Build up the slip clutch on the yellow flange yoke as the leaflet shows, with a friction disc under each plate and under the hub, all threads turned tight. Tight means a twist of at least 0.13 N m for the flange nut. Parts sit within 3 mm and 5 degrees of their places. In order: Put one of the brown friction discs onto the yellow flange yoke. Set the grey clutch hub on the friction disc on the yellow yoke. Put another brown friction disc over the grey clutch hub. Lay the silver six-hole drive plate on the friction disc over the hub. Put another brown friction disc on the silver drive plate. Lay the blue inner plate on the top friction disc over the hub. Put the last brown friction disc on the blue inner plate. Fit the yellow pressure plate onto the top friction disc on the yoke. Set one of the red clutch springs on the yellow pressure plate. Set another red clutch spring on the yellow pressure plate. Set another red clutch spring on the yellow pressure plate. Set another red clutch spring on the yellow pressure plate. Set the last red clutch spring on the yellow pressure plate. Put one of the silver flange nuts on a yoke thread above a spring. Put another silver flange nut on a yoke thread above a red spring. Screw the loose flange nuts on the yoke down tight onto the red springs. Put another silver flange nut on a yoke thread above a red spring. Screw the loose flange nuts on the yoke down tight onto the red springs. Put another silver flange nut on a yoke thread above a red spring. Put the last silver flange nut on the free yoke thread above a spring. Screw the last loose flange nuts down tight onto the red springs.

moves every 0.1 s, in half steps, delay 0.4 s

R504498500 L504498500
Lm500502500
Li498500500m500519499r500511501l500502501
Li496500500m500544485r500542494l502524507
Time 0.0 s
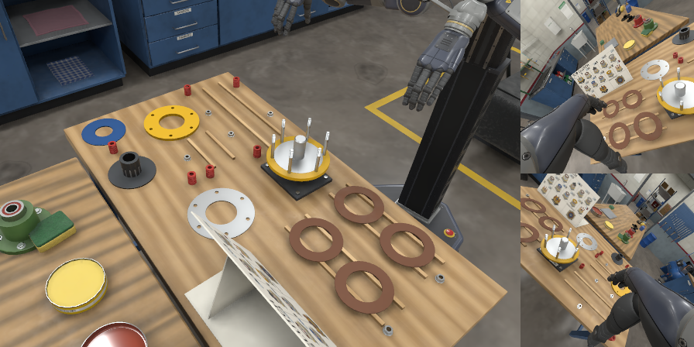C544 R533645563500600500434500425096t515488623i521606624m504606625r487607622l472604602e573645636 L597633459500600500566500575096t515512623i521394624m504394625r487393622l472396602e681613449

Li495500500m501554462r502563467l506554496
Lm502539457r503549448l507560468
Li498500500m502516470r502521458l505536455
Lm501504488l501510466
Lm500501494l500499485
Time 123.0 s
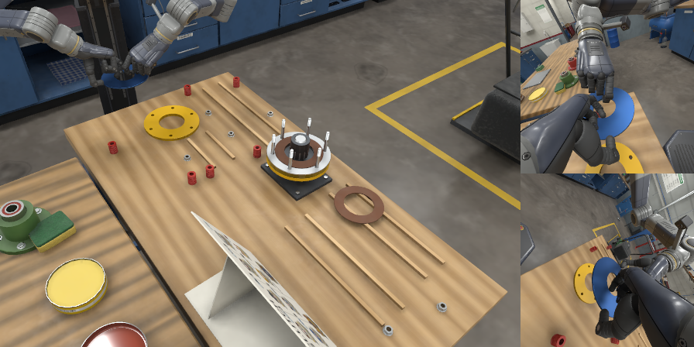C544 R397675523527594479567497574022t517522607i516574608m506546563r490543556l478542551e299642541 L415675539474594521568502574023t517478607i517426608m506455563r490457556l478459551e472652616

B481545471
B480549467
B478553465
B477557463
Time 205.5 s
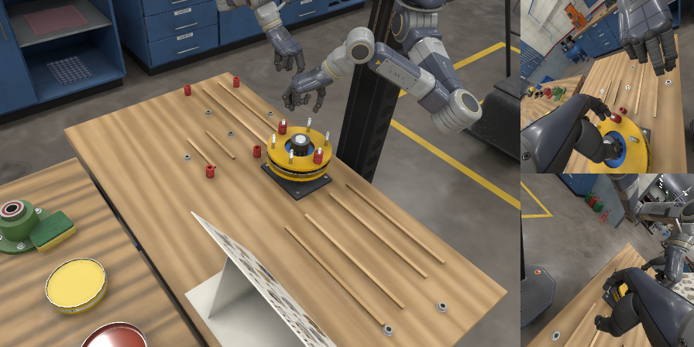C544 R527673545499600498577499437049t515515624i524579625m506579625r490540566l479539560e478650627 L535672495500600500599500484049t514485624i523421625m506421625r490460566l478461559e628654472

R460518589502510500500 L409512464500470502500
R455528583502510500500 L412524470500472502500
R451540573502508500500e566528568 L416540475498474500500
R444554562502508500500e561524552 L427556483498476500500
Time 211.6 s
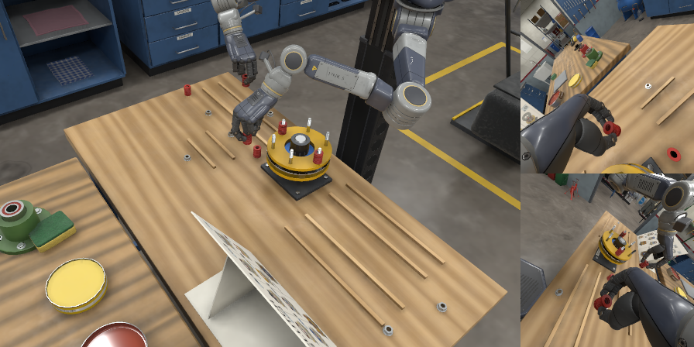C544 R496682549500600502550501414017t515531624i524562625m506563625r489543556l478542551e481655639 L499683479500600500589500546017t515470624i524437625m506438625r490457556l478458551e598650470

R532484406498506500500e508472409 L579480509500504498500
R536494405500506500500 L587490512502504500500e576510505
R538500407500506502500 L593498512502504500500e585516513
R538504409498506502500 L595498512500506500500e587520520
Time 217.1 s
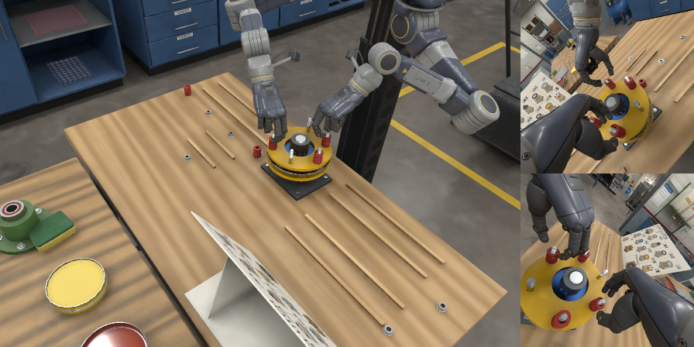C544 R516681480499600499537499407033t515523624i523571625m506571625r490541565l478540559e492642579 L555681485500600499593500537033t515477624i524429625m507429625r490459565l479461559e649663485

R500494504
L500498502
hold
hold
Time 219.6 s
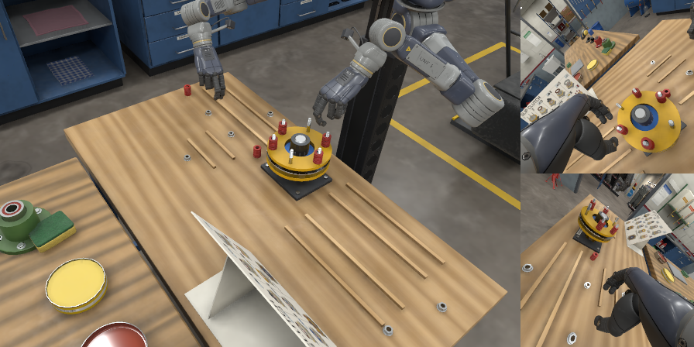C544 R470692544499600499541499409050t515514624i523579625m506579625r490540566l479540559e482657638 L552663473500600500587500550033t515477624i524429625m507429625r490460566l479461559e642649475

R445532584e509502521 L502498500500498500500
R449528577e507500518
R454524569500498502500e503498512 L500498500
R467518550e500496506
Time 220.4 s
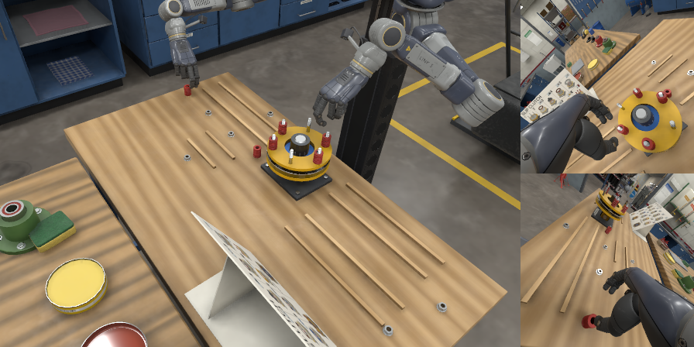C544 R445705579500600499543499410050t515514624i523579625m506579625r490540566l479540559e488660652 L551663473500600500586500551033t515477624i524429625m507429625r490460566l479461559e642649474

hold
hold
hold
hold
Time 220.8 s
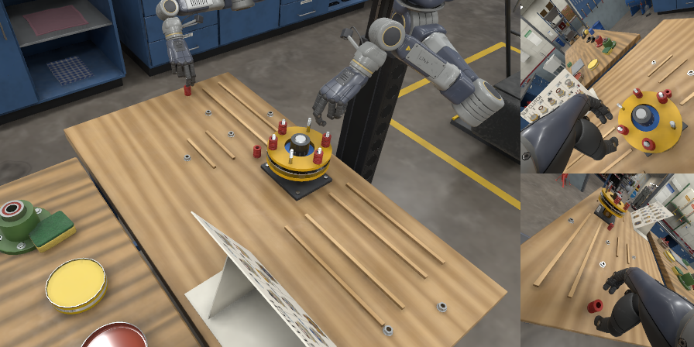C544 R443707584499600499543500410050t515514624i523579625m506579625r490540566l479540559e488660653 L551663473500600500586500551033t515477624i524429625m507429625r490460566l479461559e642649474

hold
R502498500
R502498498 L504500500
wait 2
L502498502
hold
R504500502t500505500i500496500m500496500
R502508502t500513500i500488500m500488500
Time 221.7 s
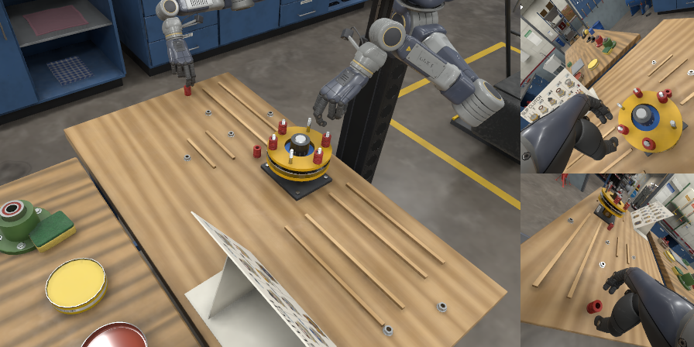C544 R442707583499600500543500410050t515514624i523579625m506579625r490540566l479540559e488660652 L552663473500600500586500551033t515477624i524429625m507429625r490460566l479461559e642649475

R500518502502500498500i500488500m500488500
R500530500t500511500i500488500m500488500
R502536500t500503500i500495500m500494500
R502532502t500503500i500495500m500496500
R502522502t501500500i500499500
R502510502t501506498i500497499m500496498r500500499
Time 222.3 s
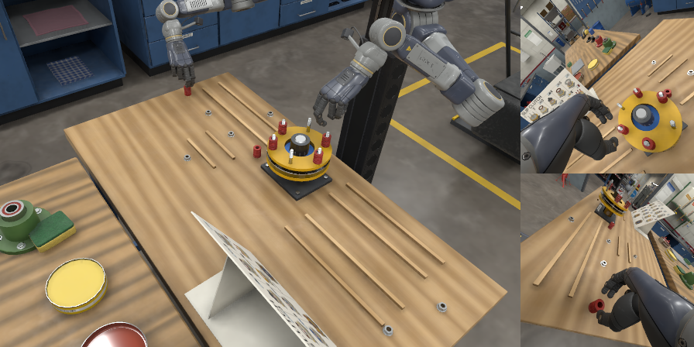C544 R442710583500600500543500410027t515526624i524568626m506568626r490540566l479540559e488661652 L552663473500600500586500551033t515477624i524429625m507429625r490460566l479461559e642649474

Rt501510497i499496498m500495497r500500497l500500498
Rm500495498
Rt500511497i499495499m500494498r500500497l501500497
Rt500511497r500500497
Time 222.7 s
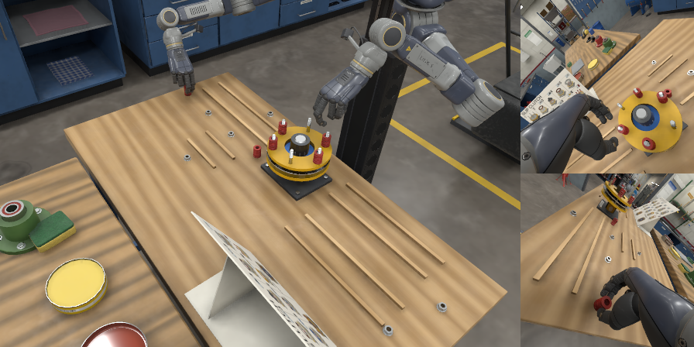C544 R442716583500600500543500410020t515528625i524563626m506563626r490540566l479540559e489663650 L552663473500600500586500551033t515477624i524429625m507429625r490460566l479461559e642649474

Rt500509498l501501498
R502500500i500496499r500500497l500501498
Rl500500498
Rr500501497l500500498
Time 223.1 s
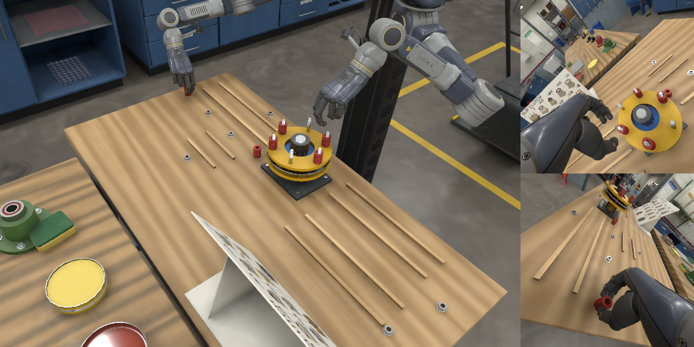C544 R442716583500600500543500410018t515529624i523562625m506563625r490540562l479540556e489664650 L552663473500600500586500551033t515477624i524429625m507429625r490460566l479461559e642649474

hold
R502496502r500501498l500501498
R500490502
R500478500
R502468500r500501499l500501499
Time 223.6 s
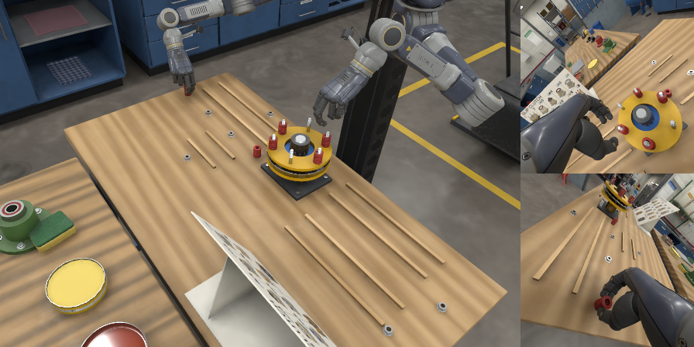C544 R442716583500600500543500410018t515529624i524561625m506563625r490540558l478540553e489664650 L552663473500600500586500551033t515477624i524429625m507429625r490460566l479461559e642649474

R510460495e495482508
R523454486
R544458471t500511497r500502499
R565464454t500513497i499495499m499494498
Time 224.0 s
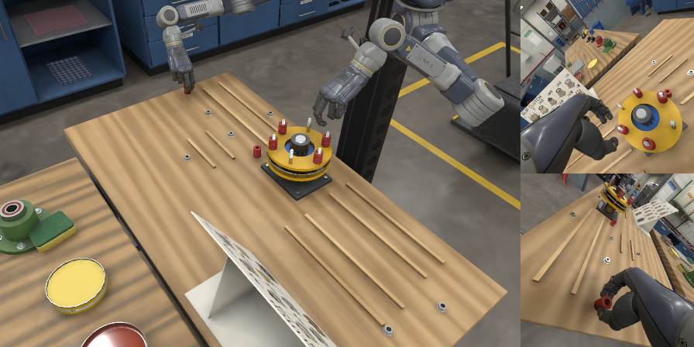C544 R442713583500600500543500410018t515529624i524561625m506563625r490541557l478541551e489663650 L552663473500600500586500551033t515477624i524429625m507429625r490460566l479461559e642649474

R578470443500502500500t500514496i499495498m499493497e504506504
R582472441i499494498
R582470441m500492497
R582470441t501513496
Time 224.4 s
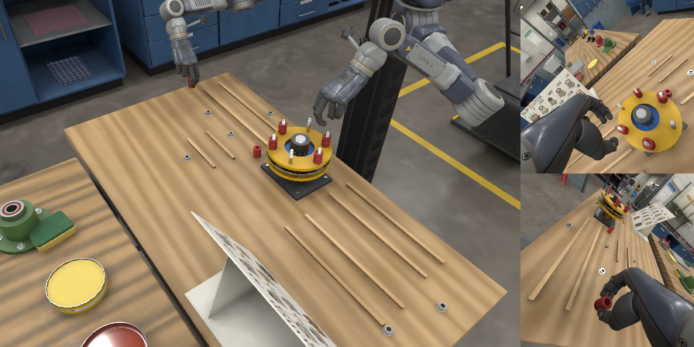C544 R449705578500600500543500410018t515529624i524561625m506563625r490543556l478542551e489661653 L552663473500600500586500551033t515477624i524429625m507429625r490460566l479461559e642649475

R582472439500502500500e489496479
R580472437e482490471
R578470437e481492461
R576470437e481490453
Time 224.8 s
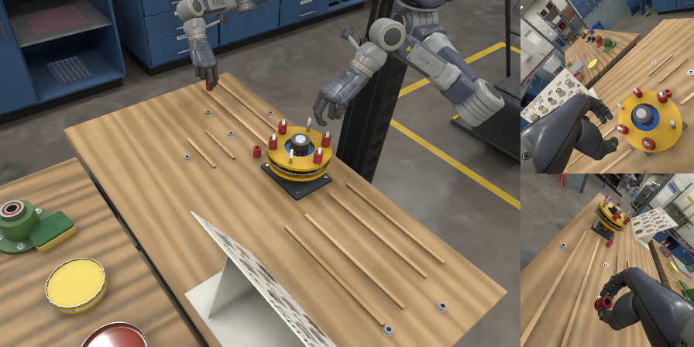C544 R467698565500600501542501409017t514530624i524561625m506563625r490543555l478542551e490663653 L552663473500600500586500551033t515477624i524429625m507429625r490460566l479461559e642649474

R578470435500502498500e479486447
R578472435e478484441
R576472437e480482435
R576472437498502500500e483480429
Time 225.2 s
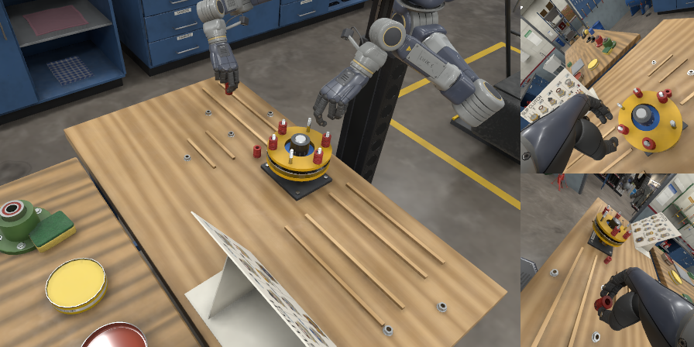C544 R484692550500600501542501409017t514530624i524561625m506563625r490543555l478542551e486661646 L552663473500600500586500551033t515477624i524429625m507429625r490460566l479461559e642649474

R578470437
R578470435
R576472435500502500500
R576472437e502468412
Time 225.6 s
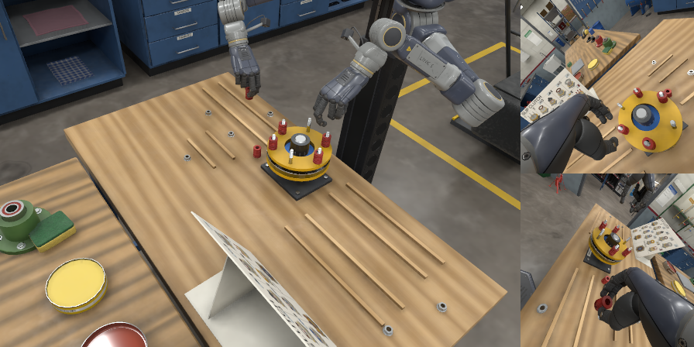C544 R499687537500600501541501409017t514530624i524561625m506563625r490543555l478542551e482657633 L552663473500600500586500551033t515477624i524429625m507429625r490460566l479461559e642649474

R576470437e508466413
R576472437498502500500e518468411
R574472439e525472414
R573472443e531474418
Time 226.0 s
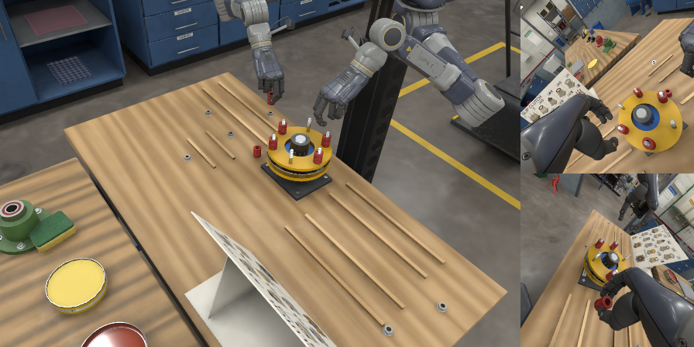C544 R516681522500600501540501408017t514530624i524561625m506563625r490543555l478542551e480653615 L552663473500600500586500551033t515477624i524429625m507429625r490460566l479461559e642649474

R559480452e530480434
R542492467e523484454
R523504484500502500500e515500477
R510512497e507508492
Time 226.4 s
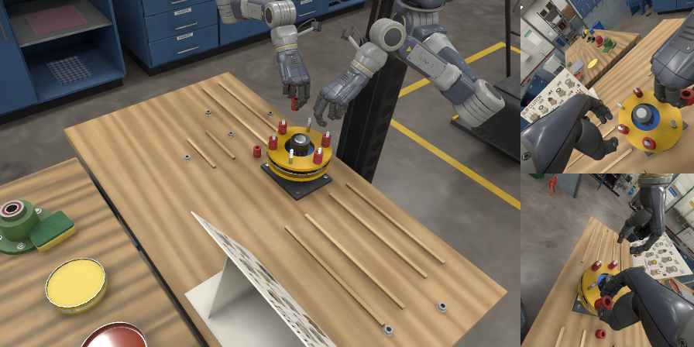C544 R535674506500600501539501408017t514530624i524561625m506563625r490543555l478542551e483645595 L552663472500600500586500551033t515477624i524429625m507429625r490460566l479461559e642649474

R502512502
R500506504
R500500504498500500500t502513497
hold
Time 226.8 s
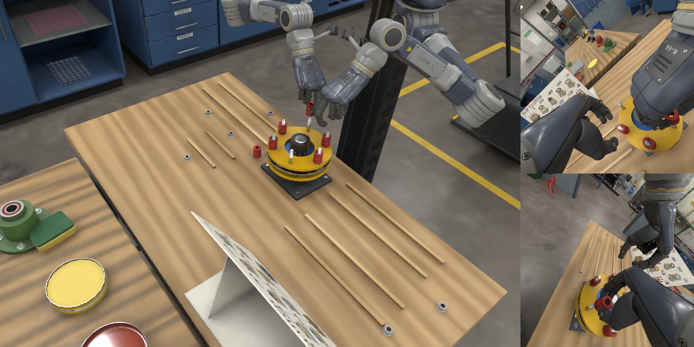C544 R543673499500600501538501408017t514530624i524561625m506563625r490543555l478542551e489642584 L552663472500600500586500551033t515477624i524429625m507429625r490460566l479461559e642649474

hold
hold
hold
hold
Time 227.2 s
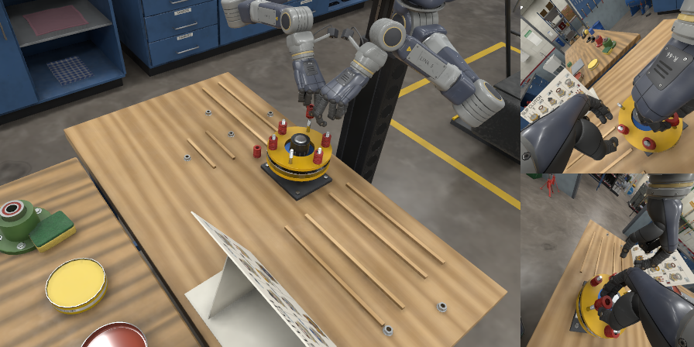C544 R543674499500600501538501407017t515529624i524561625m506563625r490543555l478542551e489643584 L552663472500600500586500551033t515477624i524429625m507429625r490460566l479461559e642649474

R498500504
hold
hold
R500498504
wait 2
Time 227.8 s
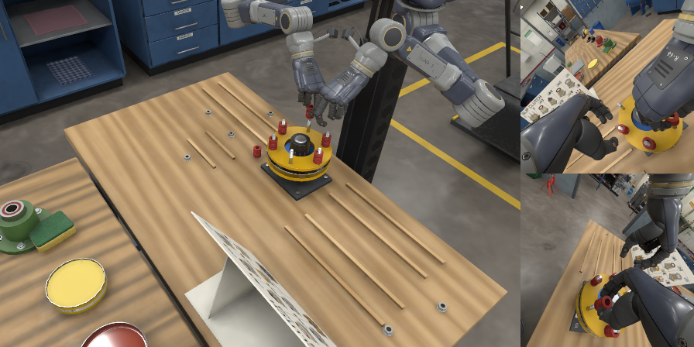C544 R543675499500600500538500407017t515529624i524561625m506563625r490543555l478542551e489643584 L552663472500600500586500551033t515477624i524429625m507429625r490460566l479461559e642649474

R502502504
R504508504498500500500
R504514504
R502518504
R500520504
R500522504
R500530504
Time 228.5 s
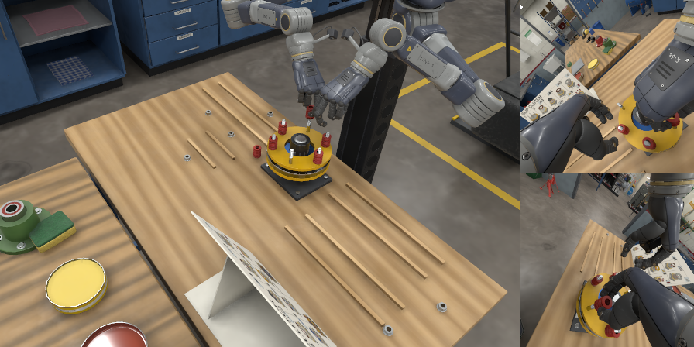C544 R543676499500600500538500407017t515529624i524561625m506563625r490543555l478542551e489644585 L552663472500600500586500551033t515477624i524429625m507429625r490460566l479461559e642649474

R500536504
R500534502e500512506
R500526502
R500514504
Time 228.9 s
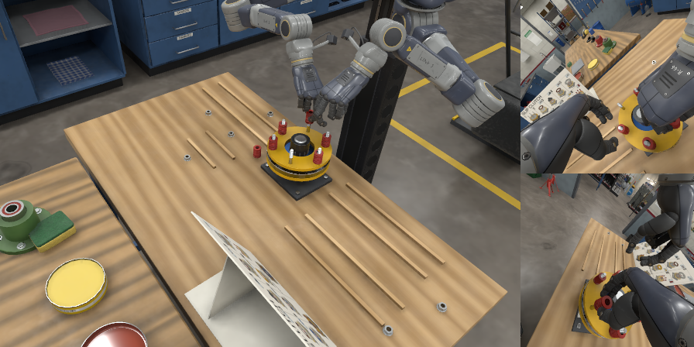C544 R544680500500600500538500407017t515529624i524561625m506563625r490543555l478542551e489647586 L552663472500600500586500551033t515477624i524429625m507429625r490460566l479461559e642649474

hold
hold
hold
Rt500507498i499497499m500496498
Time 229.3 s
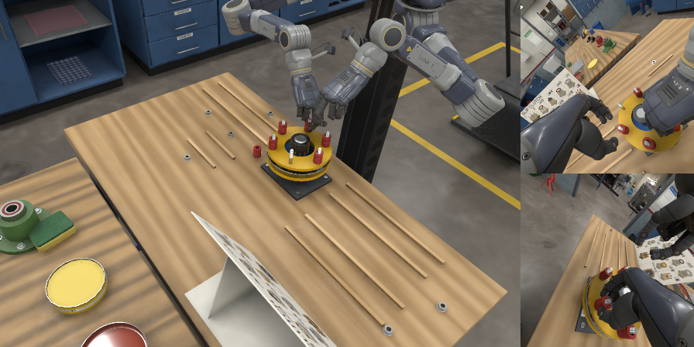C544 R544688500500600500538500407017t515529624i524561625m506563625r490543555l478542551e489650587 L552663472500600500586500551033t515477624i524429625m507429625r490460566l479461559e642649474

Rt500501500i500499500m500499500
Rt500499500i500502500m500502500
Rt500498500i500503500m500503500
Rt500497500i500504500m500504500
Rt500494500i500507500m500507500r500499502l500499501
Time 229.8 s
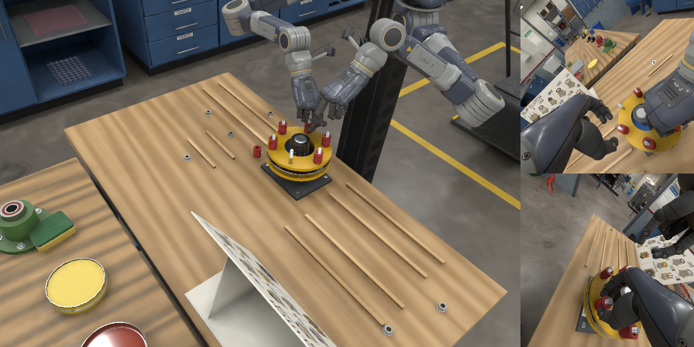C544 R544688500500600500538500407018t515529624i524561625m506563625r490543555l478542551e489650587 L552663472500600500586500551033t515477624i524429625m507429625r490460566l479461559e642649474

Rt500496500i500506500r500498506l501497503
Ri500505500m500503500r500499504l501497505
Rr500497504l500500505
Rr500498504l500500504
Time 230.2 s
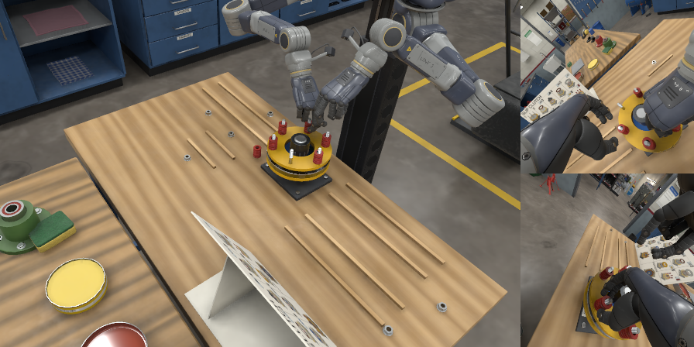C544 R544688500500600500538500407025t515526624i524565625m506567626r490543555l478542551e489650587 L552663472500600500586500551033t515477624i524429625m507429625r490460566l479461559e642649474

R500494502l501500504
R500484502
R500470504r500500502
R500454504
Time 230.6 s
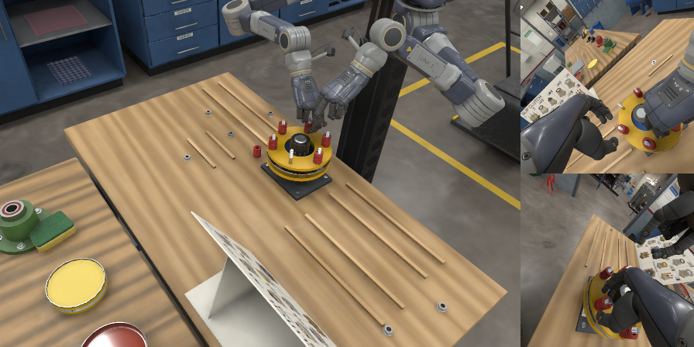C544 R544688500500600500538500407033t515523624i524571625m506571626r490541561l478539556e489650587 L552663472500600500586500551033t515477624i524429625m507429625r490460566l479461559e642649474

R500444502
R500440502r500501501
R500448504
R502464504e499476492
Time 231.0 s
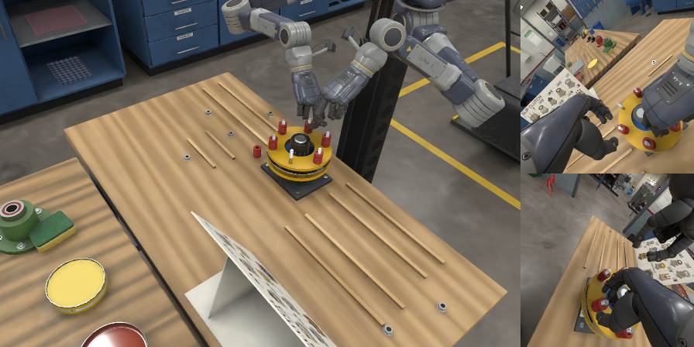C544 R543684500500600500538500407034t515522624i524571625m506571626r490540565l479539559e489649587 L552663472500600500586500551033t515477624i524429625m507429625r490460566l479461559e642649474

R502480502e498480496
R500492502e500492498
hold
R500498504
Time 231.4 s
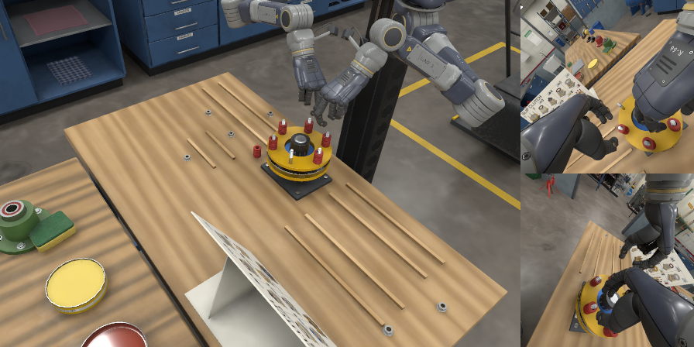C544 R543672500500600500538500407034t515522624i524571625m506571626r491540566l479539559e489643585 L552663472500600500586500551033t515477624i524429625m507429625r490460566l479461559e642649474

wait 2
R492500507500504502500t500496500i500504500m500504500 L504498500
R485504511500510502500t500492500i500508500m500508500 L510498495
R471508518498518500500 L517498491
R457510523498526500500 L523496486
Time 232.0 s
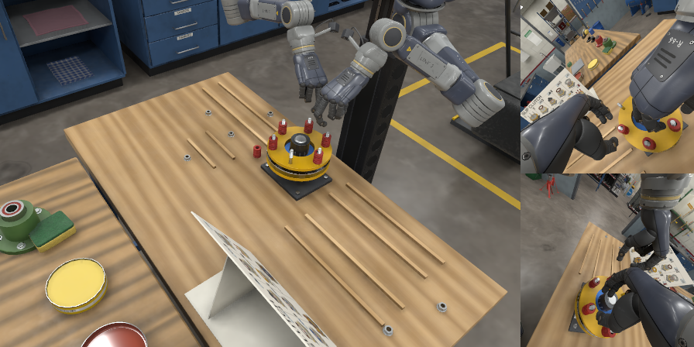C544 R543671500500600500538500407034t515522624i524571625m506571626r491540566l479539559e488641584 L552663472500600500586500551033t515477624i524429625m507429625r490460566l479461559e642649474

R448512527500530500500 L527496482500498500500
R444514530500534500500 L531496478
R442514530500536500500 L533496476e527504516
R444514530500536500500 L533496478e527502516
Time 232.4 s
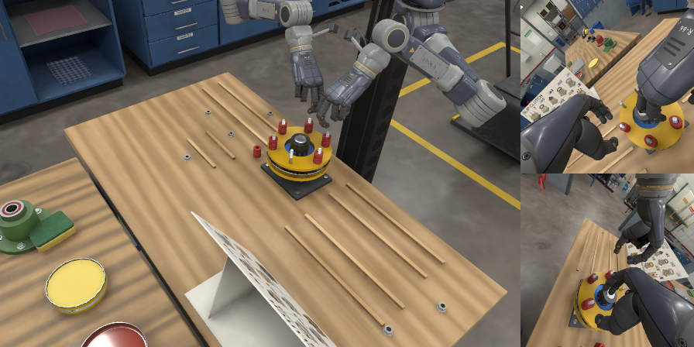C544 R540672501499600499531500405047t515516624i524578625m506578626r491540566l479539559e487641587 L554663471500600500586500551033t515477624i524429625m507429625r490460566l479461559e644650476

R444514530500534500500e486504539 L531496478498498500500e523504515
R444518528500534500500e488504535 L529496478e517506513
R445536514500534500500 L527496480e517506513
R450560497500530500500 L525498482500498500500e515504511
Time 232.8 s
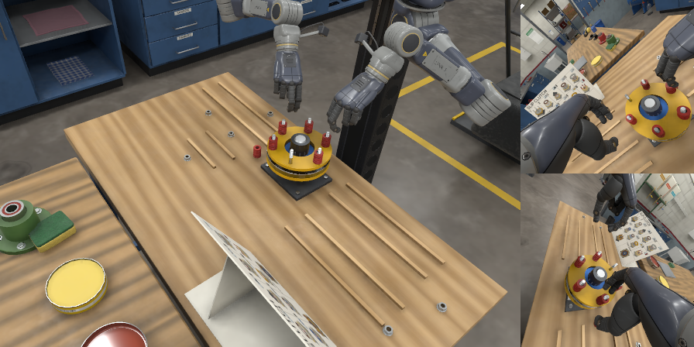C544 R529674506499600499509499400049t515515624i524579625m506579626r491540566l479539559e483644596 L559662466500600500586500552033t515477624i524429625m507429625r490460566l479461559e650651479

R463578480500522500500 L517498489
R474586468500514502500 L510498495500500500500
R482582465500510502500 L506498498
R484574471500508500500e517526481 L506498500
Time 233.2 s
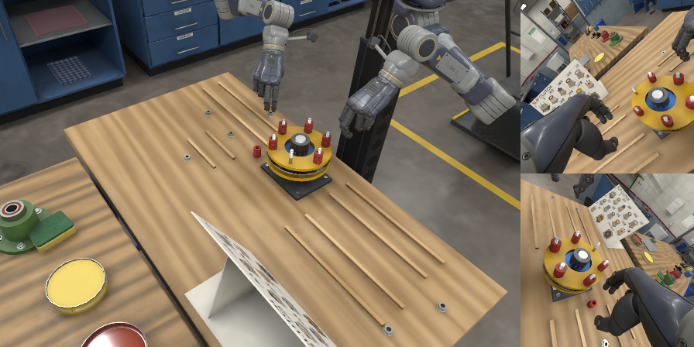C544 R515680512500600499479499402049t515515624i524579625m506579626r491540566l479539559e480646604 L567662460500600500585500552033t515477624i524429625m507429625r490460566l479461559e655652483

R489552479498506500500 L504498502
R493530488 L502498502
R498514498
R500502502
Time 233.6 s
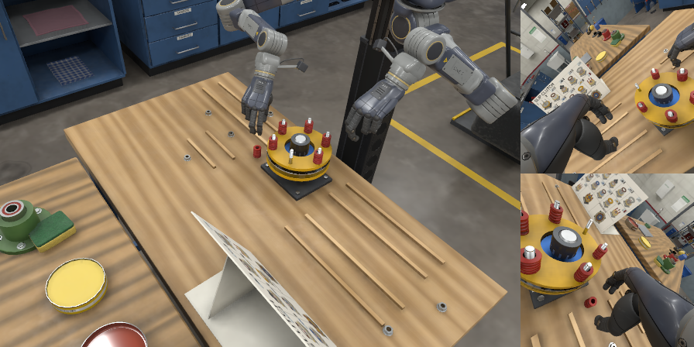C544 R508698505499600500466500406049t515515624i524579625m506579626r491540566l479539559e484655602 L569662458500600500585500553033t515477624i524429625m507429625r490460566l479461559e656653484

R500498502
hold
hold
hold
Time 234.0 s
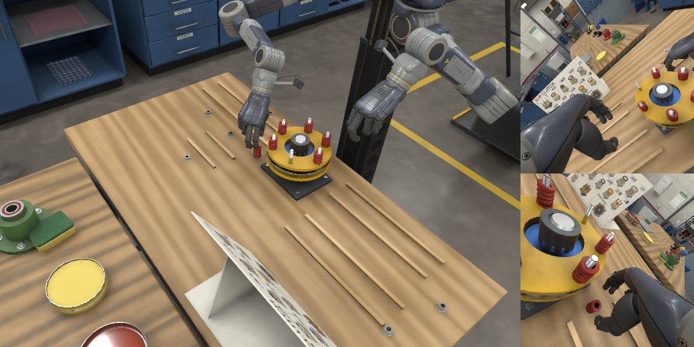C544 R506707502499600499464499407049t515515624i524579625m506579626r491540566l479539559e486658600 L570662457500600500585500553033t515477624i524429625m507429625r490460566l479461559e656653484

hold
hold
hold
L500498506
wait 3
R502508504502502500500t500510500i500492500m500491500
R502518504t500513500i500488500m500488500
R502530504t500513500i500488500m500487500
R504536504t500504500i500495500m500498499
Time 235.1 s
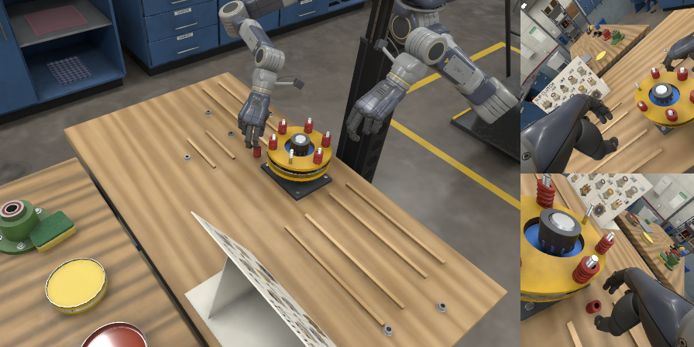C544 R506707501499600499464499407049t515515624i524579625m506579626r491540566l479539559e486658600 L570662458500600500585500553033t515477624i524429625m507429625r490460566l479461559e656653484

R502532504t501504499i499498500m500497499r500500499l500500499
R500524502t500502500i500497500m500496500r499500500l500499500
R500512502t500503500i500495500m500496500
Rt500499500i500499500m500501500l500500501
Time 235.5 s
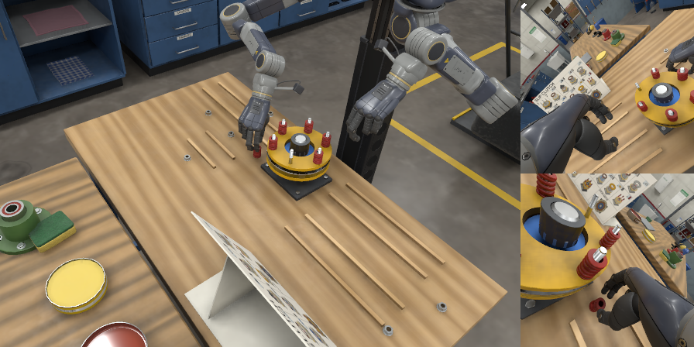C544 R506712502499600500463500407024t515527624i524567625m506566626r491540566l479539559e487660600 L570662458500600500585500553033t515477624i524429625m507429625r490460566l479461559e656653484

Rt501505498i499499499m500499499r500500499l500501499
Rt501511497i499497498m500496498r500500497l501500497
Rt501509498i500497499m500496499l501500497
Ri500496499r500500497
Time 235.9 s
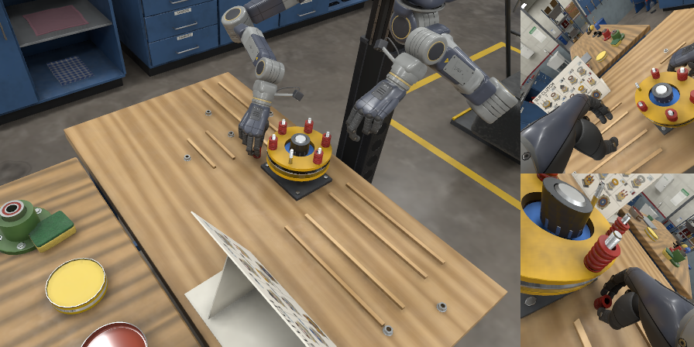C544 R506716502499600500463500407020t515529624i524564626m506564625r490540566l479539560e488663600 L570662458500600500585500553033t515477624i524429625m507429625r490460566l479461559e656653484

Ri499495499r500500497l501500497
Rt501508498m500495498
Ri499495499r500500497l500500498
R500492504t501509498m500495498r500501497l500500498e496490498
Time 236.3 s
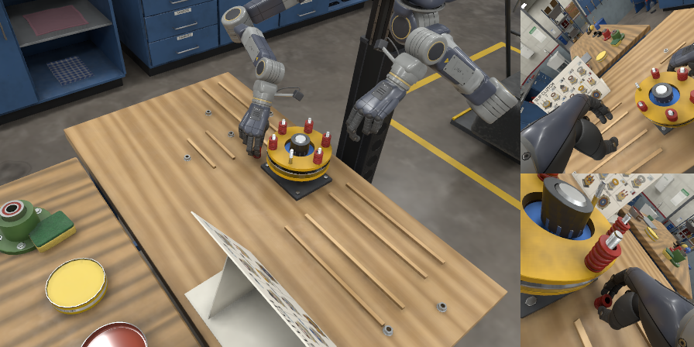C544 R507716502499600500463500407018t515531624i524565625m506564625r490540563l479539557e488663600 L570662458500600500585500553033t515477624i524429625m507429625r490460566l479461559e656653484

R500484504l500501498
R500476502r500501498 L500498504
R500468502t500510497r500501498l500501499
R502454500t500511497i499494499m500494498l500501499
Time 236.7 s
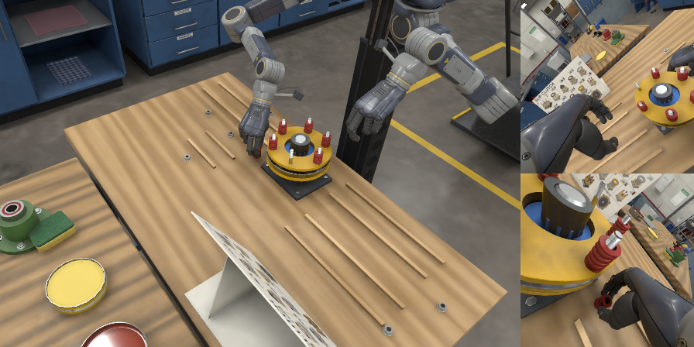C544 R507716502499600500463500407018t515531624i523564625m506564625r490540560l479539554e488663600 L570662458500600500585500553033t515477624i524429625m507429625r490460566l479461559e656653484

R502442496t501512496r500501499l500501499
R503426488r500501499l500501499e492460476
R505414482i499494498r500501499e494450468 L500498502
R507408478i499493498r499501499e498448464
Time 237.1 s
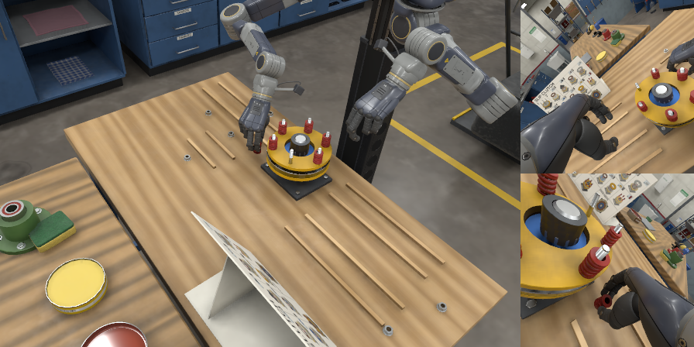C544 R507710502499600500463500407017t515531624i523564625m506564625r490541557l478540552e487660600 L570662458500600500585500553033t515477624i524429625m507429625r490460566l479461559e656653484

R506406476e502450464
R510406471500498500500e507450459
R516412465e513448455
R531436450500498500500e528454440
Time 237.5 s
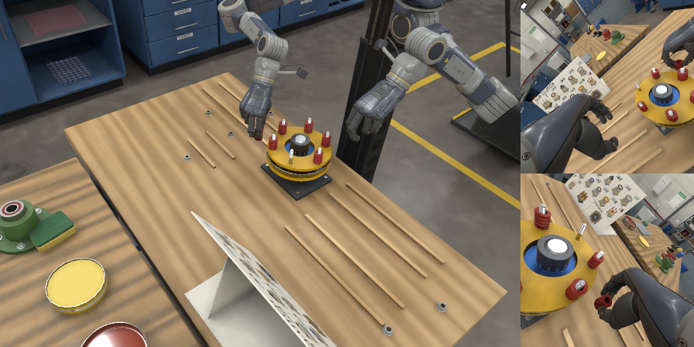C544 R507693498499600500463500407017t515531624i523564625m506564625r490542556l478542551e485652596 L570662458500600500585500553033t515477624i524429625m507429625r490460566l479461559e656653484

R544460433500496500500
R553480424
R557494424498498500500
R554498430498498500500
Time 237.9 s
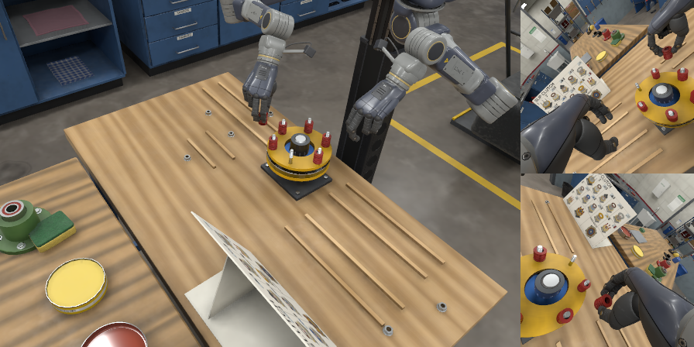C544 R510674490499600500464500407017t515531624i524564625m506564625r489543556l478542551e487641587 L570662458500600500585500553033t515477624i524429625m507429625r490460566l479461559e656653484

R546498441498498500500e561484446
R531504460498498500500
R519512477
R507516492
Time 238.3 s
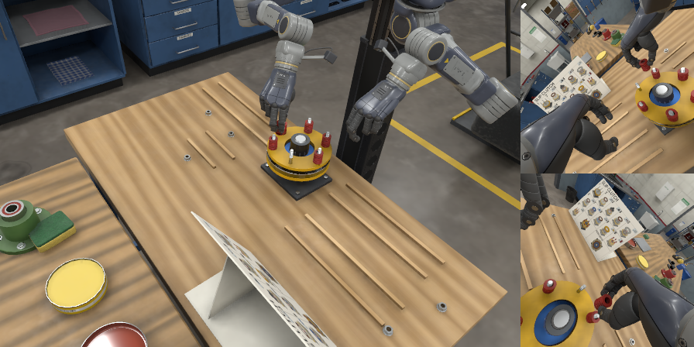C544 R522671473500600501466501406017t515531624i524564625m506564625r489543556l478542551e498635571 L570662457500600500585500553033t515477624i524429625m507429625r490460566l479461559e656653484

R502516500
hold
hold
hold
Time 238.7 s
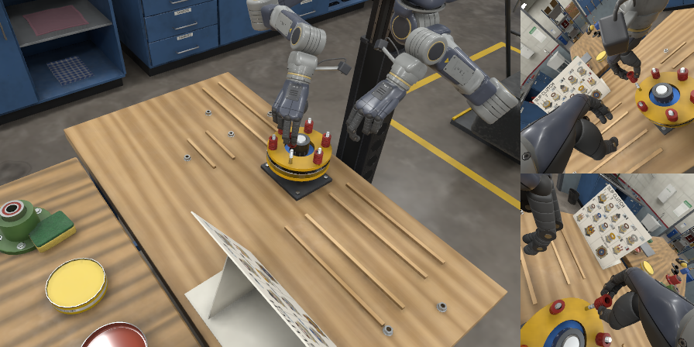C544 R529673464500600501467500405017t515531624i524564625m506564625r489543556l478542551e508634562 L570662458500600500585500553033t515477624i524429625m507429625r490460566l479461559e656653484

R500504504498500500500
R500510506
R500514506498500500500
R500514506496500500500
R500516506
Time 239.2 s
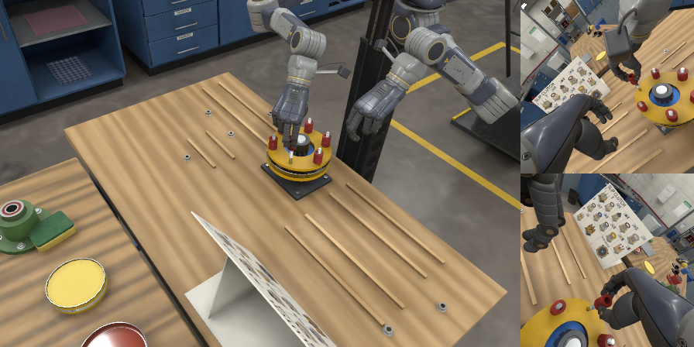C544 R529674464500600500467500406017t515531624i524564625m506564625r489543556l478542551e509635562 L570662458500600500585500553033t515477624i524429625m507429625r490460566l479461559e656653484

R498518504
R500520502
R500522502
R500530504
